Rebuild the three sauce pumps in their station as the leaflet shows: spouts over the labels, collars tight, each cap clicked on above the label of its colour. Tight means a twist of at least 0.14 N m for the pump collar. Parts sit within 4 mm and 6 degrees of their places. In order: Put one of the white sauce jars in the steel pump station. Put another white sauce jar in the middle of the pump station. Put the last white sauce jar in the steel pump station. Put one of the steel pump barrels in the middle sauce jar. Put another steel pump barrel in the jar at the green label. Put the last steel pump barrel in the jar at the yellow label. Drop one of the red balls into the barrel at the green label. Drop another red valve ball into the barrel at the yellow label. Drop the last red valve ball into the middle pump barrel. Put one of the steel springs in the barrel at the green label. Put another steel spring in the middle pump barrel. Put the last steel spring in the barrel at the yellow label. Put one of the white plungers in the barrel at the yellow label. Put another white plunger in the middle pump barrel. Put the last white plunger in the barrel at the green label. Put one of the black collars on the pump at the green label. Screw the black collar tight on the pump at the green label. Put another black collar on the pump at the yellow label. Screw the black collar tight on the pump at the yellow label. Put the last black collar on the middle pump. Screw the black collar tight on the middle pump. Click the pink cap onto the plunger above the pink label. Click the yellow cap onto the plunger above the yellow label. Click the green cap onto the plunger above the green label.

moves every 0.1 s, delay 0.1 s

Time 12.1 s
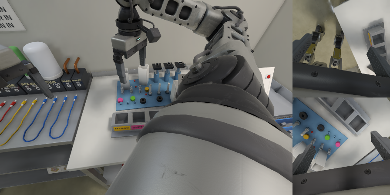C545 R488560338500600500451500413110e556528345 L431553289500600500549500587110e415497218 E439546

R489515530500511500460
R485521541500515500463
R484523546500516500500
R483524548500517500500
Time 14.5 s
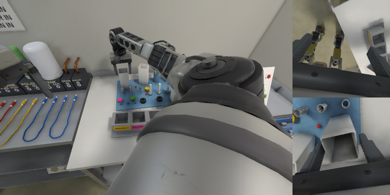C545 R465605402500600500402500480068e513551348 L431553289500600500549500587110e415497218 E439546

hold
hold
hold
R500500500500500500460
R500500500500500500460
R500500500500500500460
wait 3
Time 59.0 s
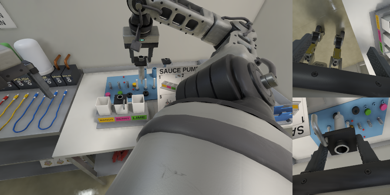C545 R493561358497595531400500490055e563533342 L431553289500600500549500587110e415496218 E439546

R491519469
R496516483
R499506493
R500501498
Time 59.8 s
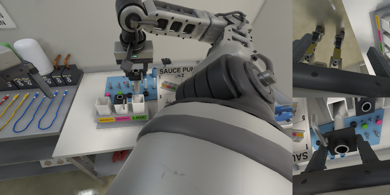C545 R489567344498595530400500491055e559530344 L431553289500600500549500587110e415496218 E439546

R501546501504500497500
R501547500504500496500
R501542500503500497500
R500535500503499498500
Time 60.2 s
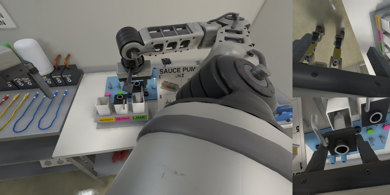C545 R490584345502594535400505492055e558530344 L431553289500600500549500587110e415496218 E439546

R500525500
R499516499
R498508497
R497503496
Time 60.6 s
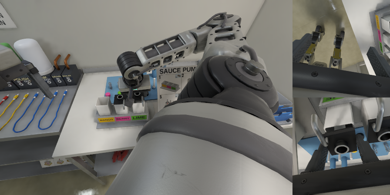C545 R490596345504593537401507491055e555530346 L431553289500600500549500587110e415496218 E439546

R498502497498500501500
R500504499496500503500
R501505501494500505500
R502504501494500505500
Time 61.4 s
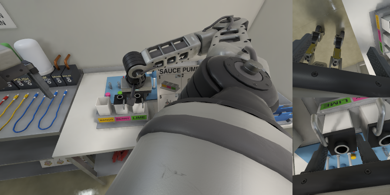C545 R489599344498596529400500491055e559531344 L431553289500600500549500587110e415496218 E439546

R500500500500500500500
hold
hold
hold
R500500500500500500510
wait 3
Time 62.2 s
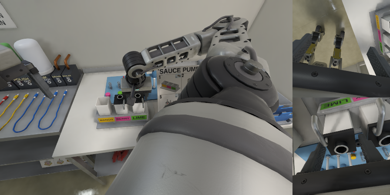C545 R489599344498596529400501491065e559531344 L431553289500600500549500587110e415496218 E439546

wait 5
R501500500500501501500
hold
R500500500500500500500
hold
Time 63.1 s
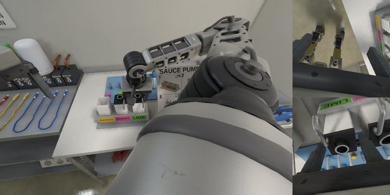C545 R490599344497596529400500492065e560532343 L431553289500600500549500587110e415496218 E439546

R500499500
R500489500
R500477500
R500475501500506502500
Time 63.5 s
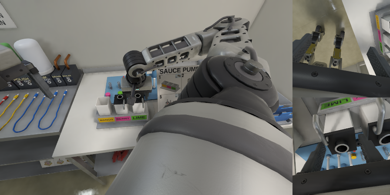C545 R490597344498596529400500491065e560531343 L431553289500600500549500587110e415496218 E439546

R500481502500513504500
R500486504500517505500
R501488507499518506500
R501489510499519506500
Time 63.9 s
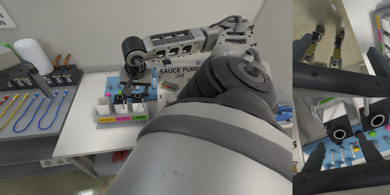C545 R489588345497596530400495507065e562531342 L431553289500600500549500587110e415496218 E439546

R501490512500518506500
R501492515500518505500
R502494518499518505500
R503495520499518506500
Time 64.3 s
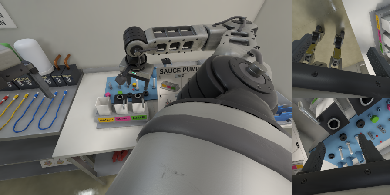C545 R490584350497596529407487533065e563532341 L431553289500600500549500587110e415496218 E439546

R503496523500518506500
R503498525500518505500
R503499528500518505500
R503500529500518506500
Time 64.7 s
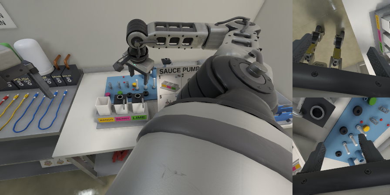C545 R491582360497596529420480557065e565532341 L431553289500600500549500587110e415496218 E439546

R503501529500518506500
R503502527500518506500
R503502525500518506500
R504502524500518506500e498502500
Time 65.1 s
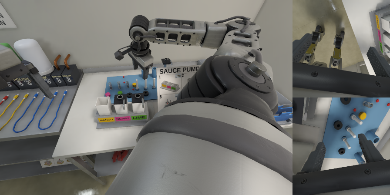C545 R492583372497596529440475576065e565532341 L431553289500600500549500587110e415496218 E439546

R505502524500517505500e498504500
R506502524500517505500
R506502524500518506500
R507502523500518506500
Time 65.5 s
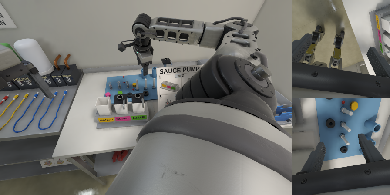C545 R494584382497595530465471589065e564533341 L431553289500600500549500587110e415496218 E439546

R508501522500518506500
R509502522500518506500
R510502522499518505500
R510502522499518505500
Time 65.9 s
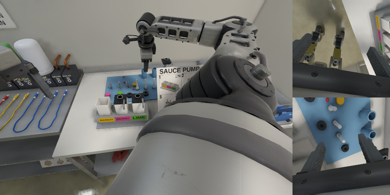C545 R498585392496595530493470595065e563533341 L431553289500600500549500587110e415496218 E439546

R511501521500518506500
R512501520500517506500
R513502520500517506500
R513502520500518506500
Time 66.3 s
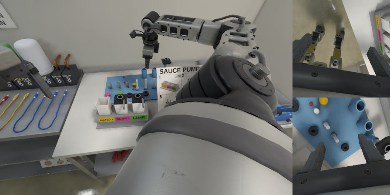C545 R503585401496595530520472594065e563532342 L431553289500600500549500587110e415496218 E439546

R514502520500518506500
R515502519500518505500
R515502519500518505500
R516502519499518506500
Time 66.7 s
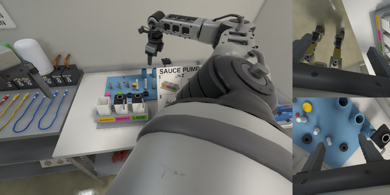C545 R509586410496595530547475585065e562532342 L431553289500600500549500587110e415496218 E439546

R518502518499518506500
R518502518500518506500
R518502518500518505500
R520502520500517505500
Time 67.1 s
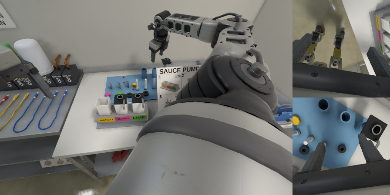C545 R516587418496595530570481569065e561531343 L431553289500600500549500587110e415496218 E439546

R523502523500517506500
R524503523500518506500
R522504522499518506500
R518505519499518506500
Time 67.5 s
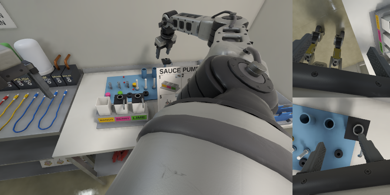C545 R525588427496595530587488549065e557530345 L431553289500600500549500587110e415496218 E439546

R515505515500518505500
R510505510500518505500
R506505506500517505500
R503504503500512504500
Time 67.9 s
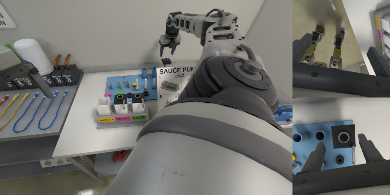C545 R532590433496595530597497524065e552529347 L431553289500600500549500587110e415496218 E439546

hold
hold
hold
R500509501
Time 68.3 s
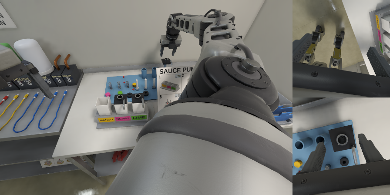C545 R532591434496595531599500513065e551529347 L431553289500600500549500587110e415496218 E439546

R500518501
R500521501
R500519500
R500516500
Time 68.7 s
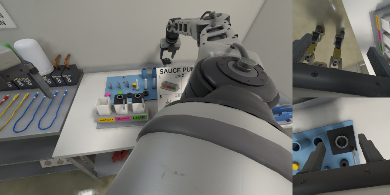C545 R532597434496595531599500514065e549530348 L431553289500600500549500587110e415496218 E439546

R500512500
R500506500
hold
hold
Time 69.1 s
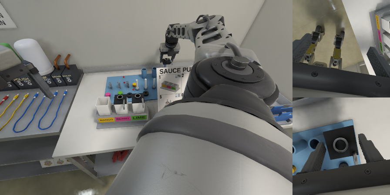C545 R532602434496595531599500514065e547531349 L431553289500600500549500587110e415496218 E439546

R500500500500500500460
R500500500500500500460
R500500500500500500490
R500500500500500500490
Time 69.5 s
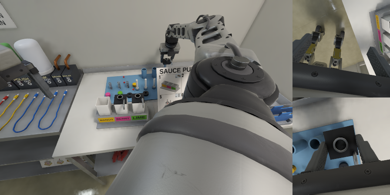C545 R532602434496595531599500514055e547531349 L431553289500600500549500587110e415496218 E439546

R500500500500500500490
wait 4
R500483500
R500466500
R500453500500500500500
R498451497
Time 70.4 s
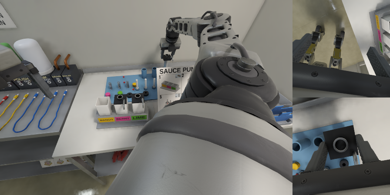C545 R532593434496595531599500514055e549530348 L431553289500600500549500587110e415496218 E439546

R487459486499500500500
R476469473
R468480464
R465488460500501500500
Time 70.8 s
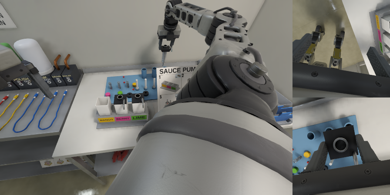C546 R526577427496595530599500514055e556529345 L431553289500600500549500587110e415496218 E439546

R463493459
R462495458
R462495458
R462495457
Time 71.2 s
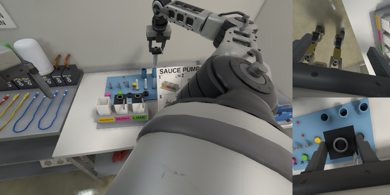C545 R510573410496595531599500513055e563531342 L431553289500600500549500587110e415496218 E439546

R462496457499501500500
R462496457
R462495458
R462495458498500500500
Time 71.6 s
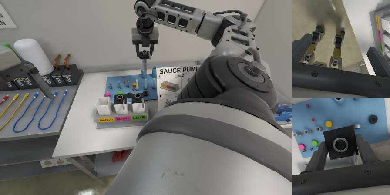C545 R495571392497595531599500511055e561530343 L431553289500600500549500587110e415496218 E439546

R463495458
R463495458
R463495458e474487510 Le500500500
R463494458500501500500e470483510
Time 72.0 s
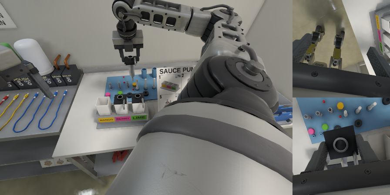C545 R479569374497595530599500511055e553527347 L431553289500600500549500587110e415496218 E439546

R464492459e466483509
R464495458499501500500e463486508
R463495459e458483505
R464495459
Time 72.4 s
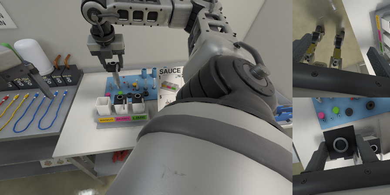C545 R466566359497595530600500510055e538521351 L431554289500600500549500587110e415496218 E439546

R466499462
R471503467
R482503480
R494501493
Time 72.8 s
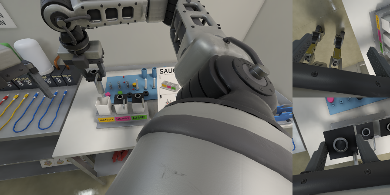C545 R450566341498595530600499510055e521515351 L431553289500600500549500587110e415496218 E439546

hold
hold
R500518500498501502500
R499537500497501503500
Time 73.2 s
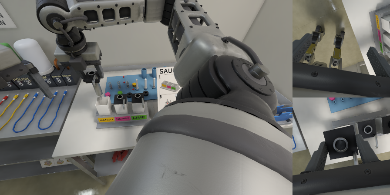C545 R450567341497596529600500510055e519514351 L431553289500600500549500587110e415496218 E439546

R500547500496500503500
R500547499496499503500e504514502
R500542499496500504500
R500535500497500503500
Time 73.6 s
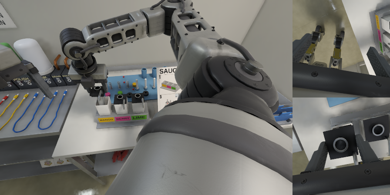C546 R450587340493597524599505509055e520521352 L431553289500600500549500587110e415496218 E439546

R500525500
R501516500
R502508501
R503503504
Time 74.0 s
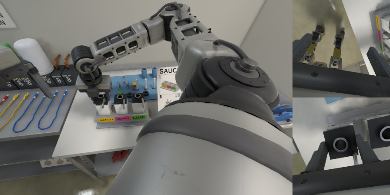C545 R450596341491597522599507509055e521525352 L431553289500600500549500587110e415496218 E439546

R502502503502500499500
R500503501504500497500
R499504498506500495500
R498504498506500495500
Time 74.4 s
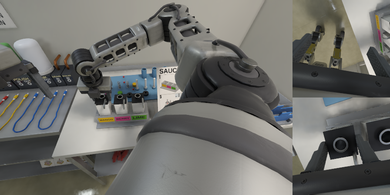C545 R450598341494596526599504509055e520526352 L431553289500600500549500587110e415496218 E439546

R499502499504500497500
hold
hold
hold
R500500499500500500510
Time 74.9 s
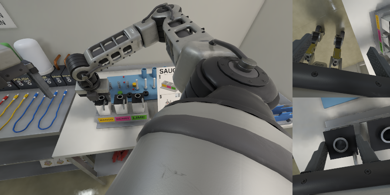C545 R450599341497595530600500509055e515526352 L431553289500600500549500587110e415496218 E439546

hold
hold
hold
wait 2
R500489500
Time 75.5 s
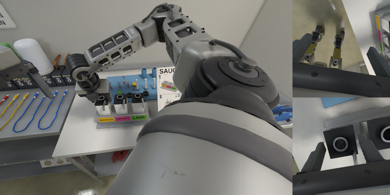C545 R450599341497595530600500509065e515526352 L431553289500600500549500587110e415496218 E439546

R500477500
R500469500
R500469500
R500480500
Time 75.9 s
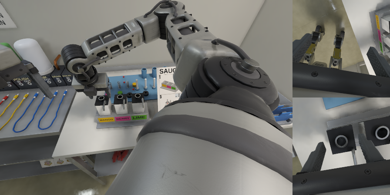C545 R450591341497595530600500509065e517523352 L431553289500600500549500587110e415496218 E439546

hold
hold
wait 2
B501500500
B510500500
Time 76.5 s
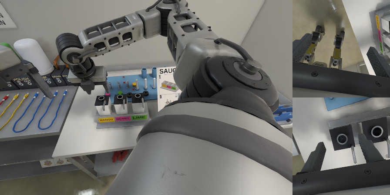C545 R450585341497595530600500509065e517522352 L431553289500600500549500587110e415496218 E439546

B524500500
B538500500
B541500501
B534500501
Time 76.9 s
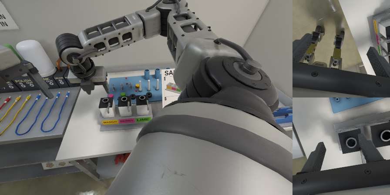C545 R450585341497595530600500509065e517522352 L431553289500600500549500587110e415496218 E439546

B517500500
R503498499
hold
hold
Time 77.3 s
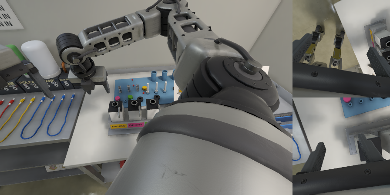C546 R450586341497595530600500509065e518521351 L432553289500600500549500587110e416496218 E439546

hold
hold
hold
R506506512499497499460
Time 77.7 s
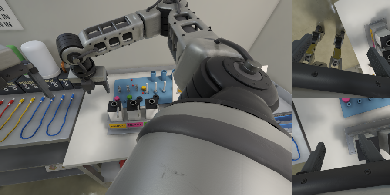C546 R450585341497595530600500509065e518522352 L431553289500600500549500587110e415496218 E439546

R511513526497494498460
R515518537495492497460
R517519541495491497488
R518520543495491497500
